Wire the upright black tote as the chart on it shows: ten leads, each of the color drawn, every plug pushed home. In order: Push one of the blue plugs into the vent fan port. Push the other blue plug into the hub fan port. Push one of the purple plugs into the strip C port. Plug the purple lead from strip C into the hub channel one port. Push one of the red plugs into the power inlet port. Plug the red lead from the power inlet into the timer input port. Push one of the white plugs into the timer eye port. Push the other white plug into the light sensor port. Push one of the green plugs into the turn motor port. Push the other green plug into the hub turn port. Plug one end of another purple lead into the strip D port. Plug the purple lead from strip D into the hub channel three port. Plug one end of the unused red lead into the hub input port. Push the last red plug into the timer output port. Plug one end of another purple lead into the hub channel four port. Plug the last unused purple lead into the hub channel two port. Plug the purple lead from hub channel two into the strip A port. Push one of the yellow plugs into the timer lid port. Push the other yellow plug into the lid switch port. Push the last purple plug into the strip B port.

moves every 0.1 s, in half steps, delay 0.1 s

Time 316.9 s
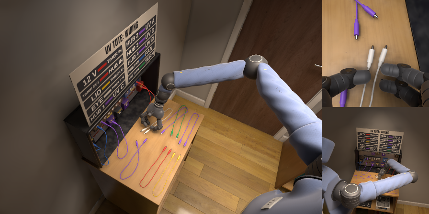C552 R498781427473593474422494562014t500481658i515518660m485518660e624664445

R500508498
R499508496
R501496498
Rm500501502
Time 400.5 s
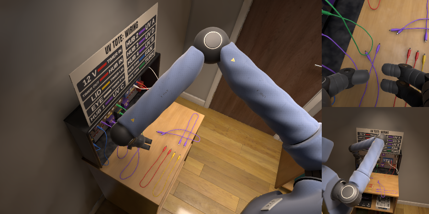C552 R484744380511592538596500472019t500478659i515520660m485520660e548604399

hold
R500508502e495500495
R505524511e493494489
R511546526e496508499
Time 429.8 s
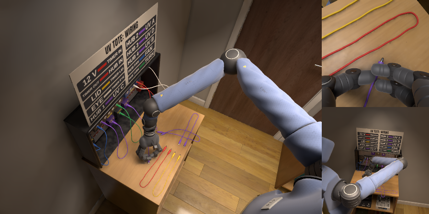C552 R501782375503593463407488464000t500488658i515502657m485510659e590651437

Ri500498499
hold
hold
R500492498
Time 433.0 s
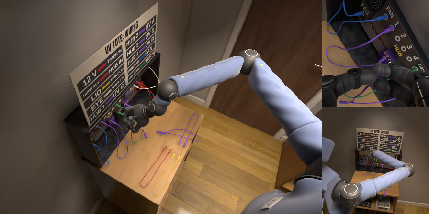C552 R469735405441578521469454583000t500490658i515504659m485507660e611656443

R454518522499514511500e495602487
R439534530500508506500e481580482
R439536528e478546487
R453528520
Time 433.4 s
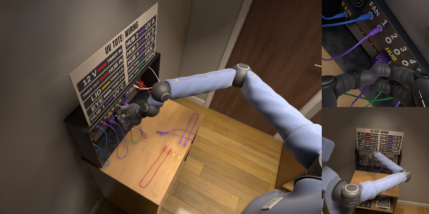C552 R458740412438575525479454586000t500490658i515504659m485507660e609675441

R474514511
hold
hold
hold
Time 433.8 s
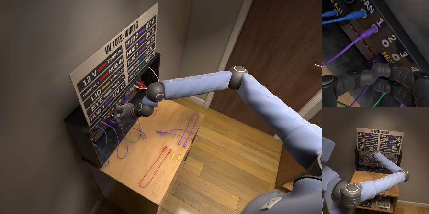C552 R453743414438574525479453586000t500490658i515504659m485507660e605678439

R499498496
hold
hold
R499498494
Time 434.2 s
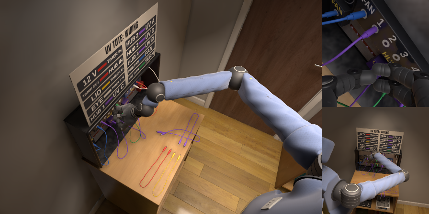C552 R453743414438574525479453586000t500490658i515504659m485507660e606678439

hold
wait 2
R500496498
R497498503
R493498506
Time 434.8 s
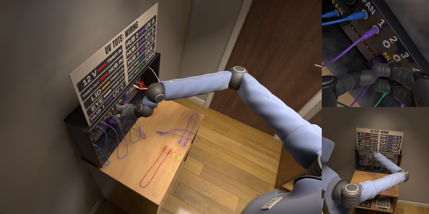C552 R453743414438574525479453586000t500490658i515504659m485507660e605678439

R493500506502500501500
R492498502
R494498500
R494496500
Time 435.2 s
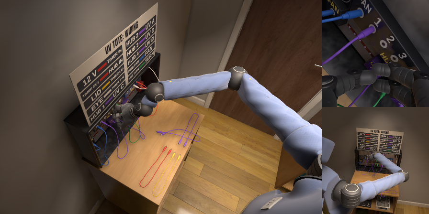C552 R452744415438574526479452585000t500490658i515504659m485507660e605679439

R494498501
R492498502
R492496500
R500496498t500503498
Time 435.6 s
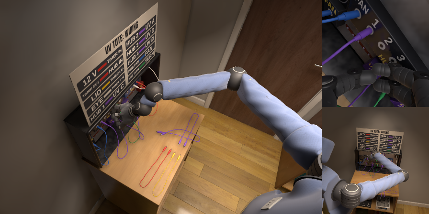C552 R450744416437574526479452585000t500490658i515503659m485507660e604679438

R501496496i500501501
hold
hold
hold
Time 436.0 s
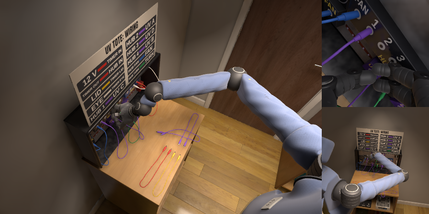C552 R450743416437573526479452585000t500490659i515503659m485507660e604679438

hold
R495492497500498498500
R491486498
R493484498
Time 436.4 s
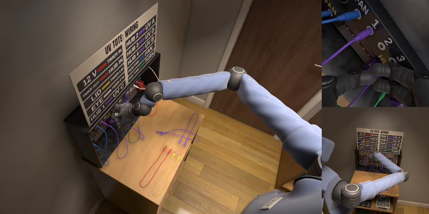C552 R450743416438574526479452585000t500490659i515503658m485507660e604679438

R499486494
R500482494498506507500
R499482494497512513500
R499484494496514517500t500504498i500499500m500497499e526544498
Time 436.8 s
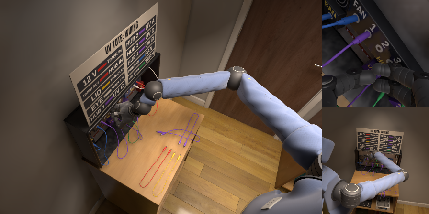C552 R450741416437573526481453586000t500490659i515504659m485507660e604679439

R499484494495514522500m500497498e535570491
R499486496495514522500t500505497e540582488
R497486497493514522500t500506497i500499499m500496498e539586482
R497486495494514524500i500498499m500496498e540586480
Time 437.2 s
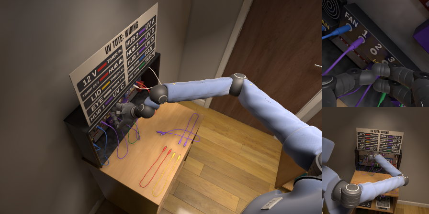C552 R450738415431565530496455589000t500489659i515503659m485507660e610690437

R495488497496514524500e540582478
R492492502498508515500t500507496i500498499m500495498e522558480
R485496508e506538484
R483498506t500508495i500497498m500494497e499528486
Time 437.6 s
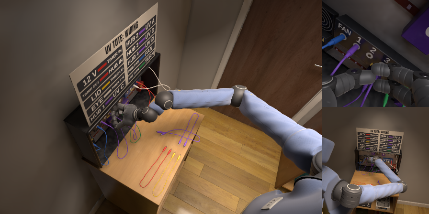C552 R450737415425557533509459591000t500489659i515502658m485507660e615706433

R485498506e499524488
Re500516492
Rt500510495i500497499m500493497
hold
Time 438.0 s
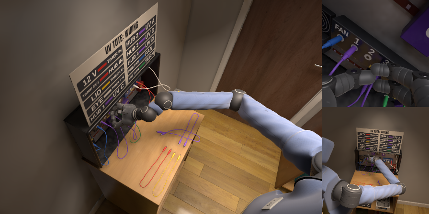C552 R448737416425557533510459591000t500489658i515501658m485507659e615711430

hold
Rt500511494i500497498m500492496
hold
R494496501t500509495i500499499m500494497
R496496501t500501498i500507501m500502499
R500496500t500492501i500515502m500510501
R501496498t500489501i500518502m500513501
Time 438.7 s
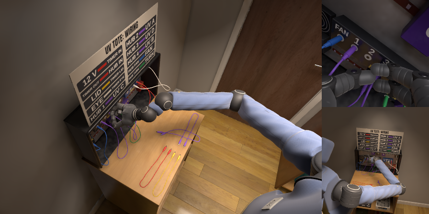C552 R448737416425557534510459591000t500489658i515502658m485507659e615711430

R506496492t500488502m500514502
R514496488t500494500i500507501m500507501
R523490486t500499499m500502500
R536480479e522528490
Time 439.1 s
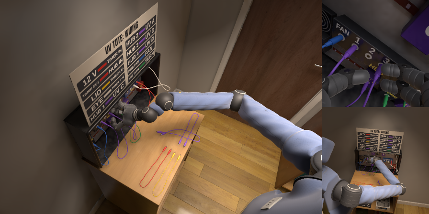C552 R449737416425556534510459591020t500478659i515519660m485521660e617711430

R549472473503494497500t500501500e529528491
R558468469513482493500e540490513
R559466473524468488500e552446536
R551472475533452484500e557434539
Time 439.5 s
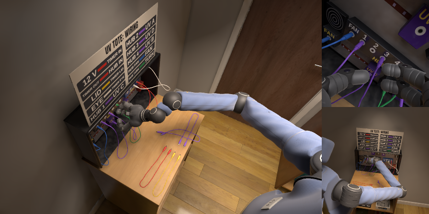C552 R459732411424556532504455589019t500478658i515520660m485520660e623713431

R544476479540442480500e556438535
R540482480543438481500e550444527
R538488480545438481500
R536492481545436481500
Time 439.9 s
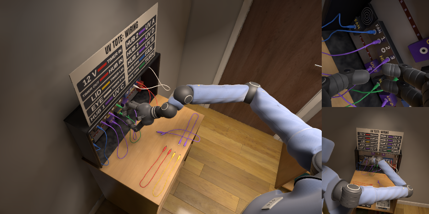C552 R469727406421559518466434567019t500479658i515520660m485520660e634701438

R534494479545436483500
R532500480545436483500
R530502480545436483500
R528504481544436485500e507454513
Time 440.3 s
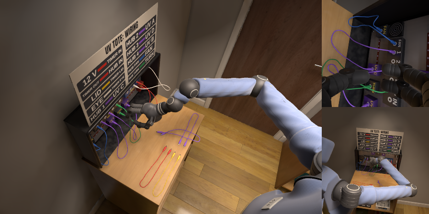C552 R477727402424565503437425519019t500479658i515520660m485520660e639691441

R526506481544436485500
R526506481544436485500
R524508482541436484500
R524508482541434484500
